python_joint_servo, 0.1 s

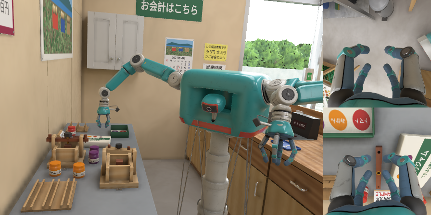R joints 19 109 -72 84 126 -43 -37, 209 -723 870, 0 -1 -100, 100 8 0, 36, tips 0 -25 123, 25 0 123, 0 25 123, -25 0 123. L joints 61 95 -61 129 -107 72 -30, 421 408 1029, 40 13 -91, 11 -99 -9, 44, tips 0 29 123, 29 0 123, 0 -29 123, -29 0 123. Torso joints 481. Base. Camera 1294 633 1332, -76 -62 -19, -64 77 6
right.servo_j([0.324, 1.910, -1.259, 1.458, 2.202, -0.752, -0.651])
right.gripper.move(0.036)
right.move_thumb(0.000, -0.025, 0.123)
right.move_index(0.025, 0.000, 0.123)
right.move_middle(0.000, 0.025, 0.123)
right.move_ring(-0.025, 0.000, 0.123)
left.servo_j([1.066, 1.665, -1.062, 2.255, -1.876, 1.258, -0.519])
left.gripper.move(0.044)
left.move_thumb(0.000, 0.029, 0.123)
left.move_index(0.029, 0.000, 0.123)
left.move_middle(0.000, -0.029, 0.123)
left.move_ring(-0.029, 0.000, 0.123)
torso.move(0.481)
base.move(0.000, 0.000, 0.000)

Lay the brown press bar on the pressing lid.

right.servo_j([0.323, 1.878, -1.258, 1.436, 2.186, -0.747, -0.642])
right.gripper.move(0.044)
right.move_thumb(0.000, -0.029, 0.123)
right.move_index(0.029, 0.000, 0.123)
right.move_middle(0.000, 0.029, 0.123)
right.move_ring(-0.029, 0.000, 0.123)
left.servo_j([1.067, 1.663, -1.062, 2.254, -1.876, 1.259, -0.518])
left.gripper.move(0.045)
left.move_ring(-0.030, 0.000, 0.123)
